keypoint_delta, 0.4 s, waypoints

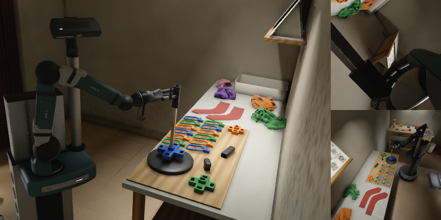R 82 498 1374, 94 -24 -26, 27 -2 96, 28, tips 15 24 124, 21 67 126, 4 68 125. Base. Camera 1727, 3 39 92, 100 -7 0

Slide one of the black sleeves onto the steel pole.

R500647501503500513496501485t503527491i499481494m500493498 B500500500
